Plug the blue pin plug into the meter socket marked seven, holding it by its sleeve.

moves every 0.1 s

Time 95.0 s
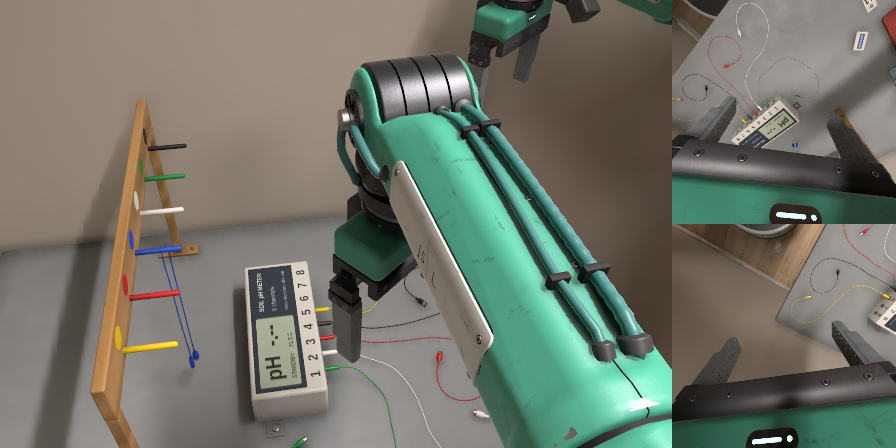C543 R555609428500600500432500427110e640587447 L513610336500600500431500427110e540556247

R502499500 L502499500500500500460
L499503500501498502460
L495509501502496505460
L487519502504491509460
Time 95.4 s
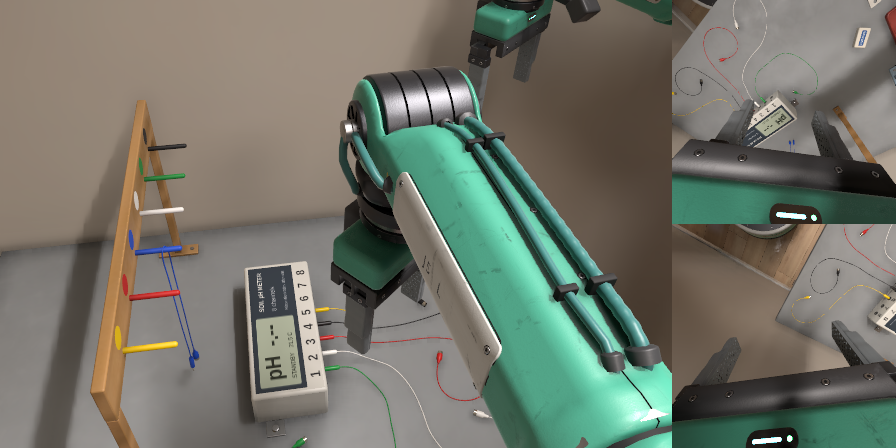C543 R555609428500600500432500427110e640587447 L511613336495600502435498424059e542557247

R501499500 L479530503506486514460
L473537502508483517464
L470539502509481518500
L467538502509481519500
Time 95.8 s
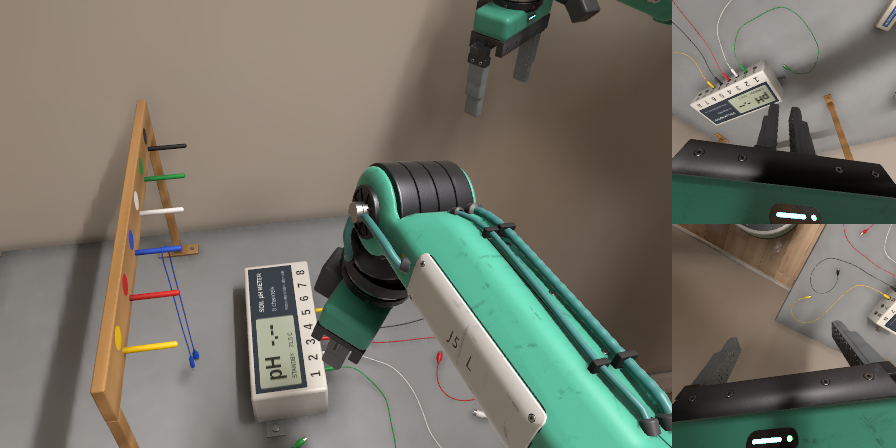C543 R555609428500600500432500427110e640587447 L498629337470595509458495410013e552566248

L466538502508482519500
L466536501508483519500
L467534500508483518500
L473527500506486514500
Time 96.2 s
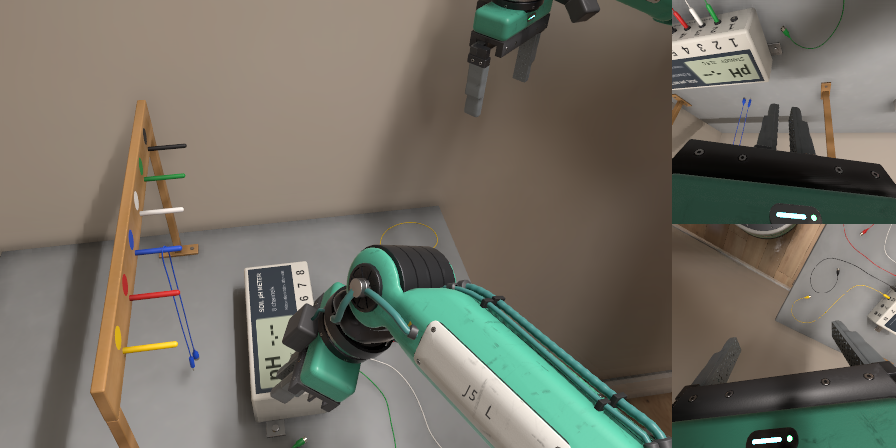C543 R555609428500600500432500427110e640587447 L483645338445583508483498402013e564581256

L482518500504491510500
L490508500502495506500
L497502500
hold
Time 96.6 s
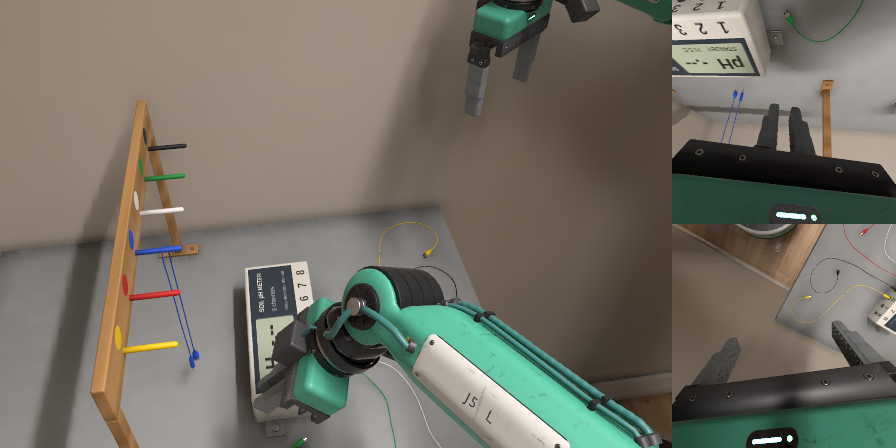C543 R555609428500600500432500427110e640587447 L479649338439579507489500401013e568586262

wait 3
L502498500
L502497500
hold
hold
L501499501
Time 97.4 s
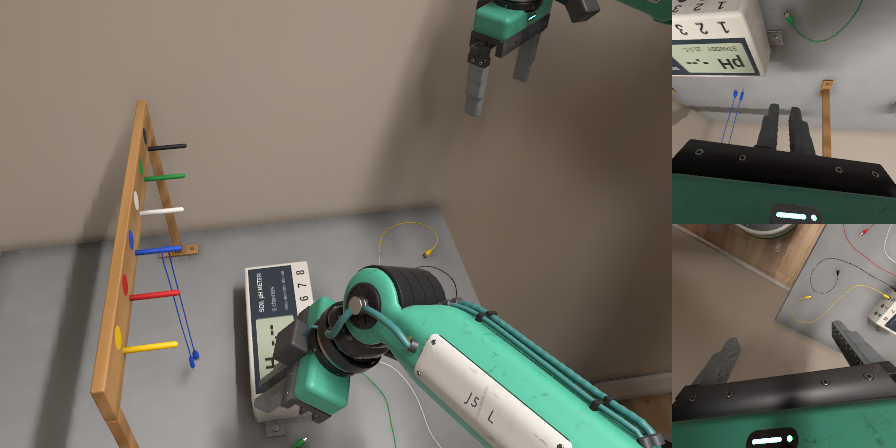C543 R555609428500600500432500427110e640587447 L479648338439579507489500401013e569586261

L498500505500500501500
L494501511
L489503521501500502500
L483505529501500503500
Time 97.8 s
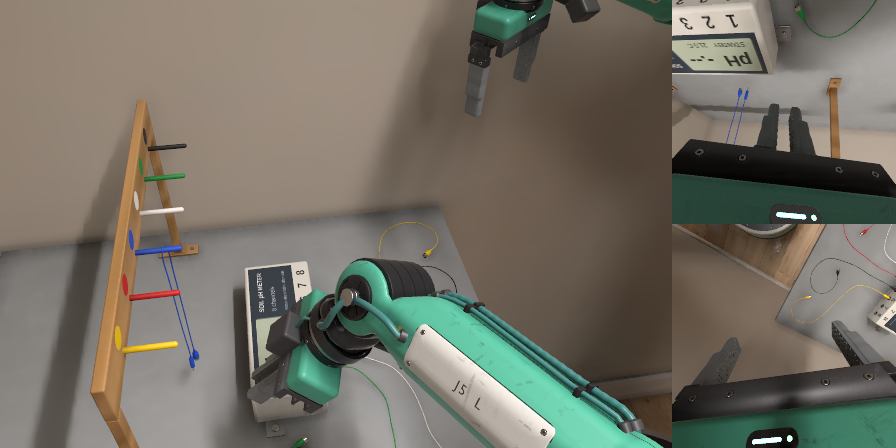C543 R555609427500600500432500427110e640587447 L476649343438578507489500401013e567589267

L479507533500500504500e484512535
L477508533500500504500
L476509529501500504500
L477511525501500505500
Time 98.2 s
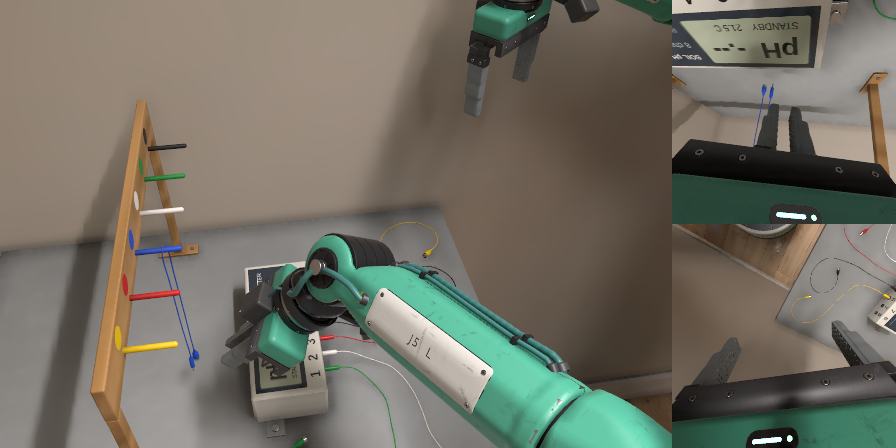C543 R555609428500600500432500427110e640587447 L465653356433574507489500401013e561594282

L482509516500500505500
L489506508500501503500
L495503502
L499500500501500501500
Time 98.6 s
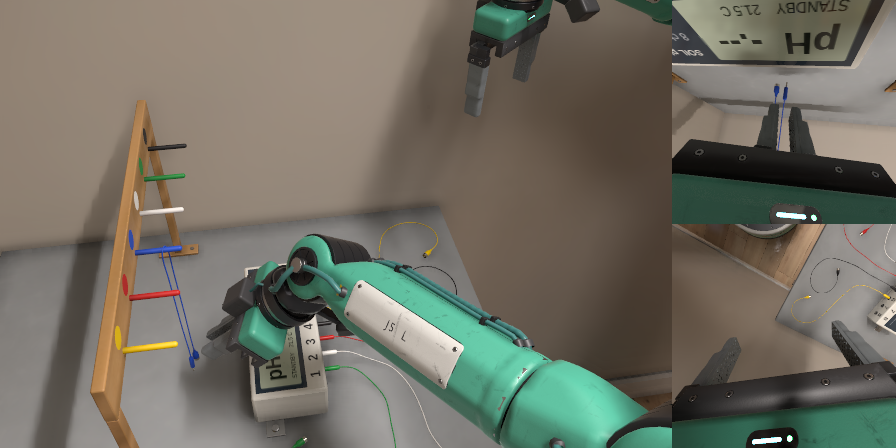C543 R555609428500600500432500427110e640587447 L459657361430571508489500401013e559595289

hold
hold
L500501500
L497504500
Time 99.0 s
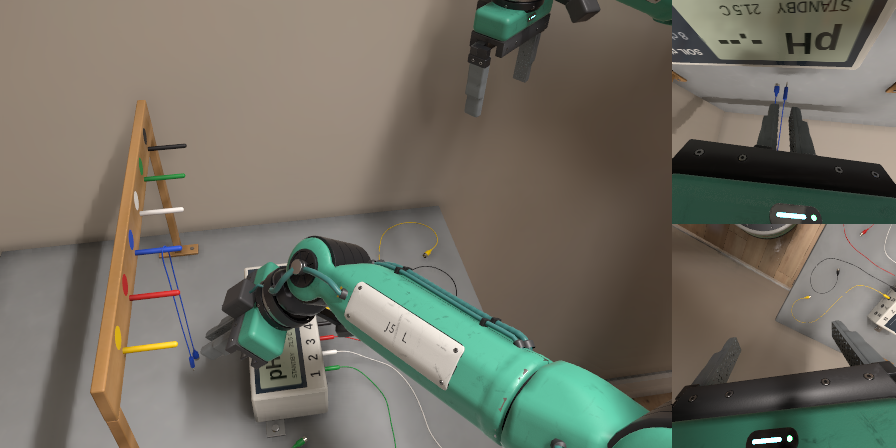C543 R555609428500600500432500427110e640587447 L459657361430571508489500401013e559595289

L493509500
L490513501
L490513501
L490509501
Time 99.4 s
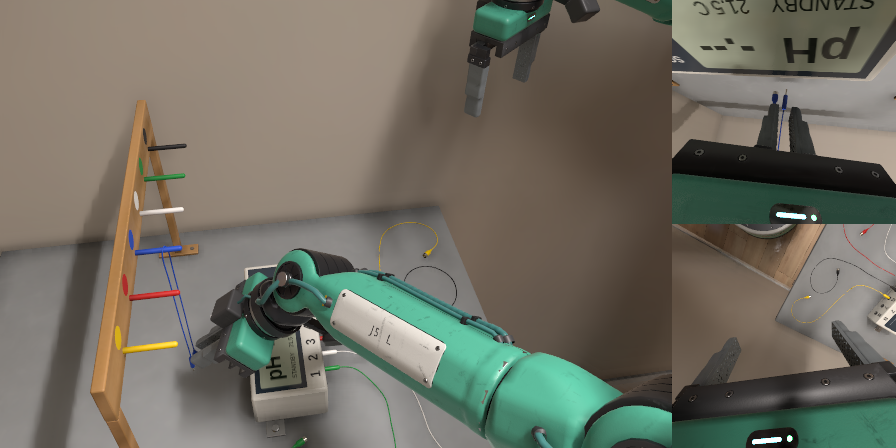C543 R555609428500600500432500427110e640587447 L454663361430571508489500401013e557595294

L492506501
L494504501
L497502500
L499500500
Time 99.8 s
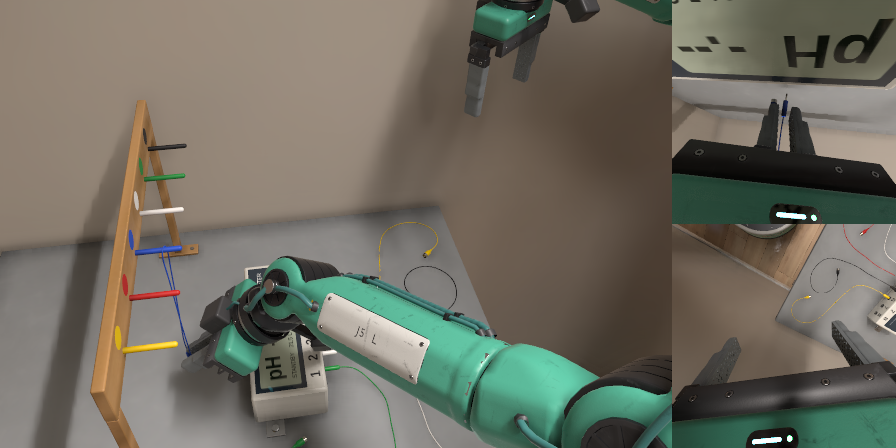C543 R555609428500600500432500427110e640587447 L451665361430571508489500401013e555595297

L500499500
hold
hold
L501499500500500500487
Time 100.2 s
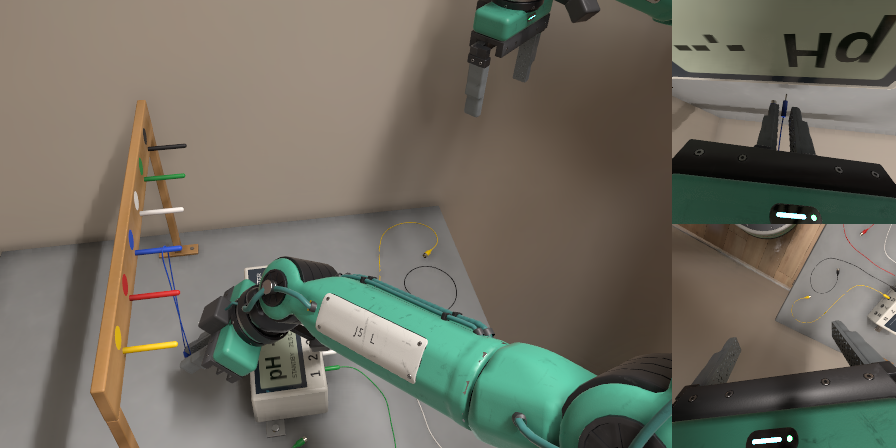C543 R555609428500600500432500427110e640587447 L451666361430571508489500401013e554595297

hold
hold
hold
hold
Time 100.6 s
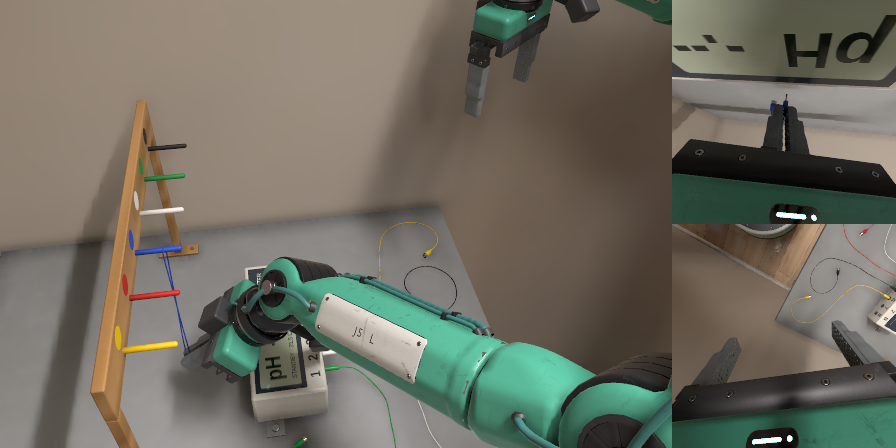C543 R555609428500600500432500427110e640587447 L451666361430571508489500401004e554595297

hold
hold
hold
hold
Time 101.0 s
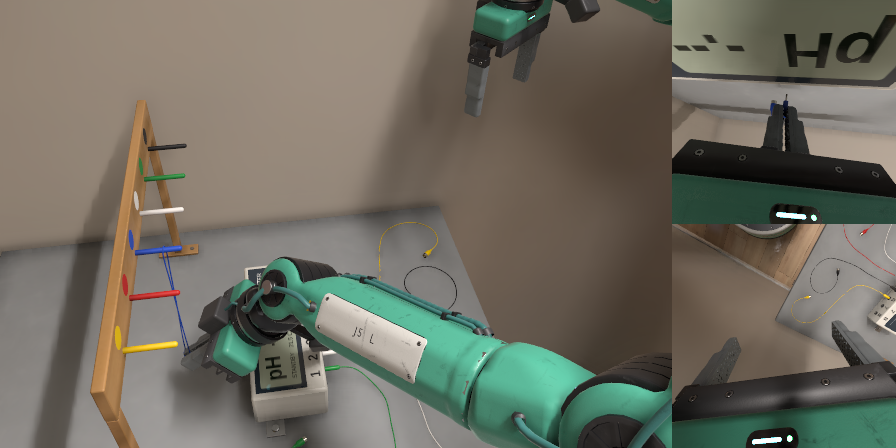C543 R555609428500600500432500427110e640587447 L451666361430571508489500401004e554595297

hold
hold
hold
hold
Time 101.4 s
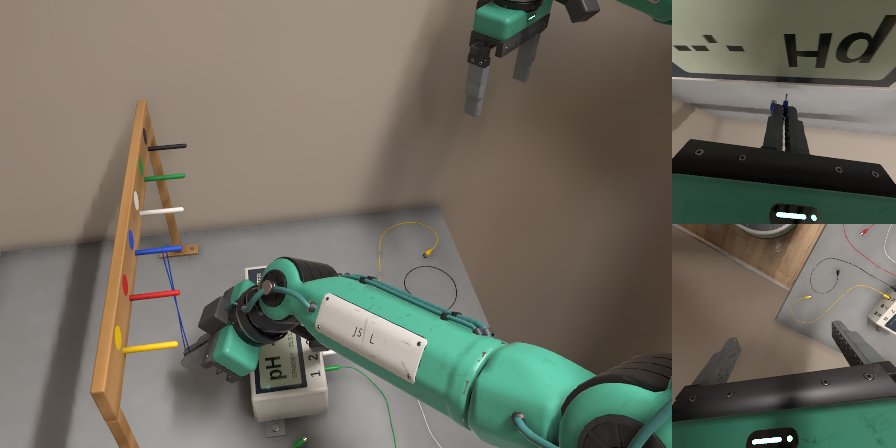C543 R555609428500600500432500427110e640587447 L451666361430571508489500401004e554595297

hold
L505492501
L509486503498502501500
L515481508490510502500
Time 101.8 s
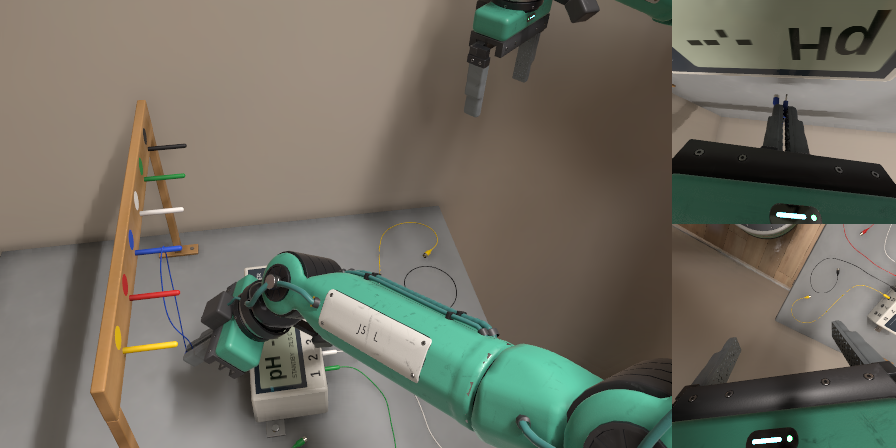C543 R555609428500600500432500427110e640587447 L452663362430571508488499401004e555595295

L522480514481518503500e490492486
L527481519477523503500e487491489
L528485522475525503500e487492494
L528489524475525503500
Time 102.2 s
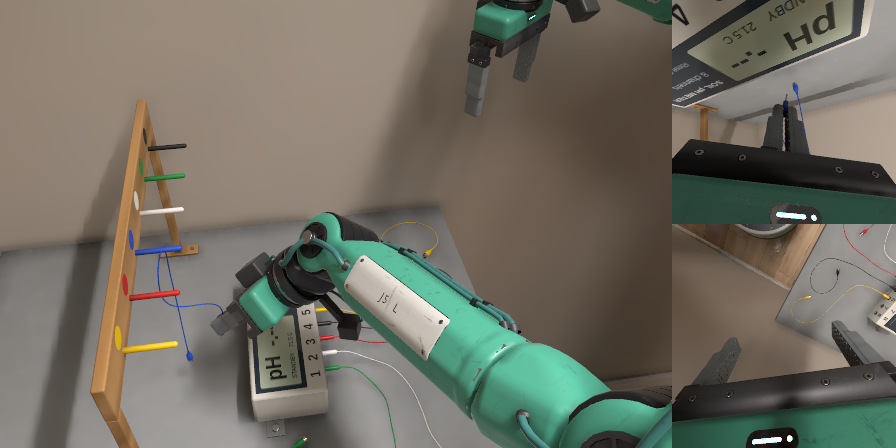C543 R555609428500600500432500427110e640587447 L463656369429570508459468415004e551592290

L527491524475525503500
L527493522475525503500
L527495521475525503500
L526497520475525503500
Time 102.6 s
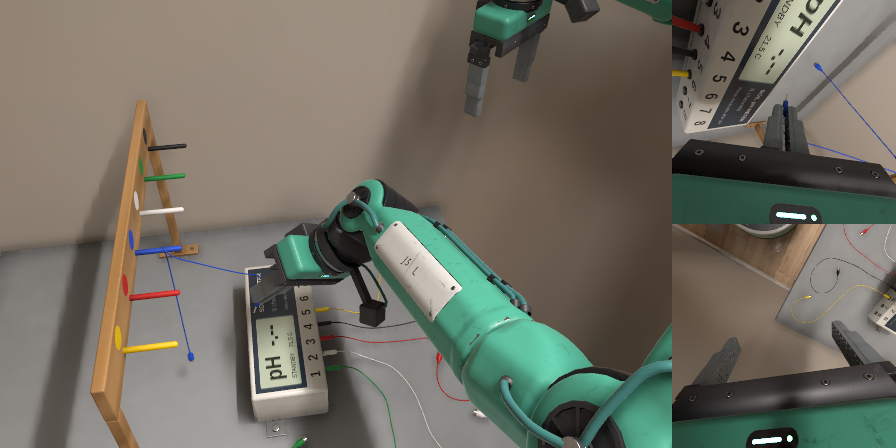C543 R555609428500600500432500427110e640587447 L474653379429570508436440453004e546590291

L525498519475524503500
L525500519475524504500
L524502518475525504500
L523503516475525503500
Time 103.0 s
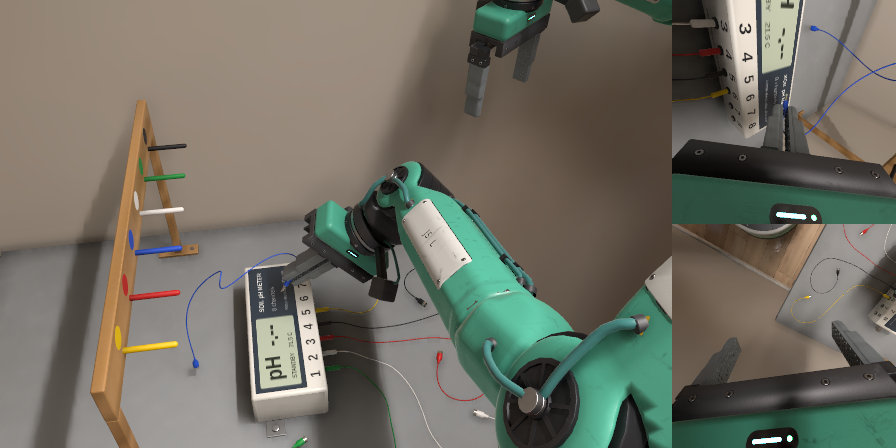C543 R555609428500600500432500427110e640587447 L484654387428569508431427504004e542588296

L522503515475524503500
L521505513474524503500
L520507512474524503500e489495518
L519508511475524503500
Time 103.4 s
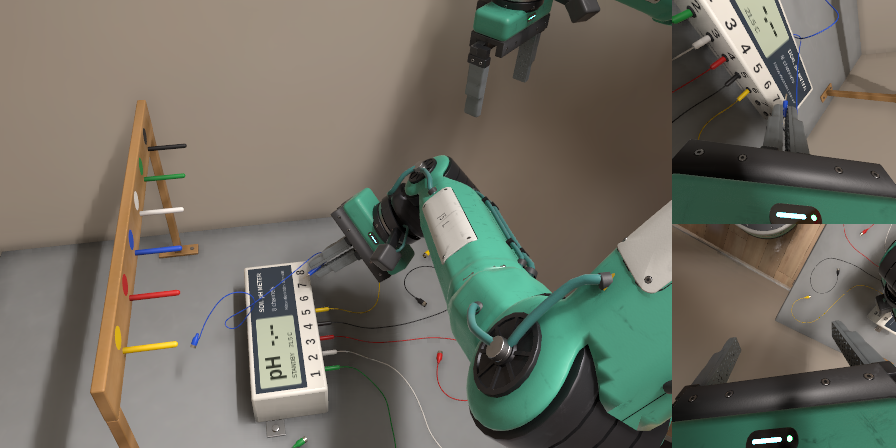C543 R555609428500600500432500427110e640587447 L493657393428569507445436554004e538586302

L518509509475524503500
L517511507474524503500
L516513505475523503500
L513519502480519502500
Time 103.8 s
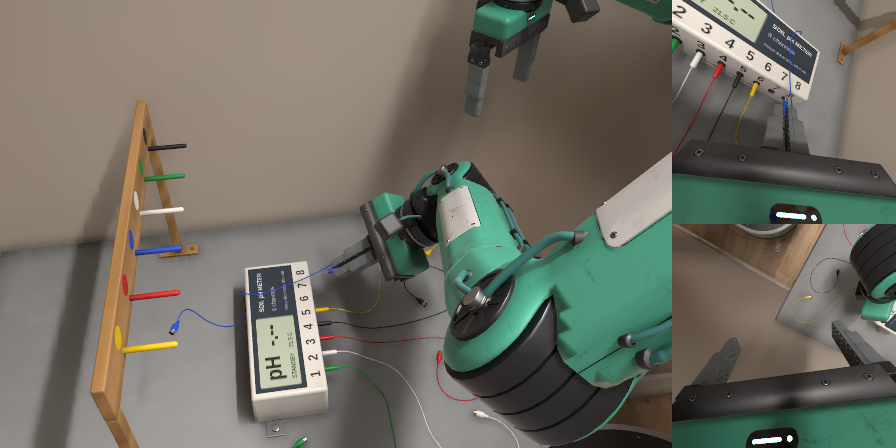C543 R555609428500600500432500427110e640587447 L500662396427568507473463589004e535585309

L510524499487513501500
L503521497493506501500
L496516495
L493509495500500500500
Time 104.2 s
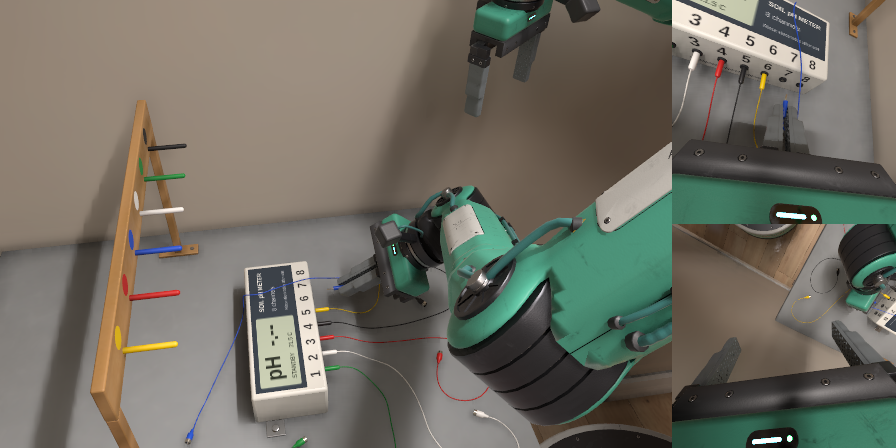C543 R555609428500600500432500427110e640587447 L501671395427568506485475596004e536586312

L494503497
hold
L499499500
L501499500
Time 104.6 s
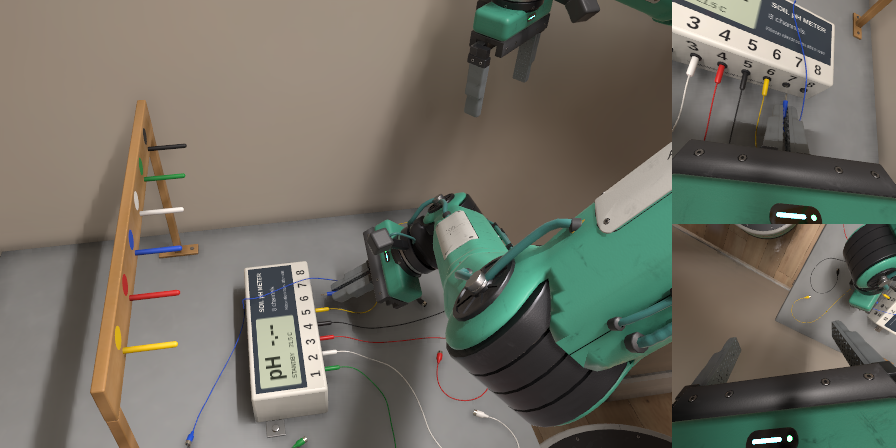C543 R555609428500600500432500427110e640587447 L499672394427568507485474595004e536586312

hold
hold
hold
hold
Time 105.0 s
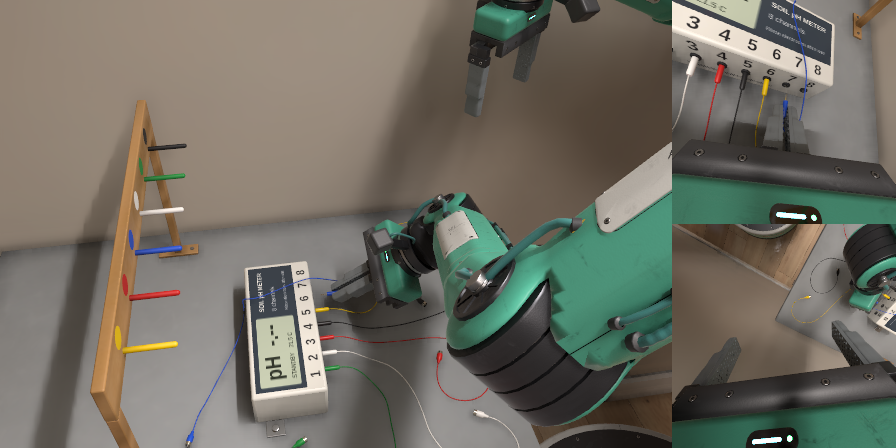C543 R555609428500600500432500427110e640587447 L499672394427568507485474595004e536586312

L499500499
L496501498
L495500498
L496499498
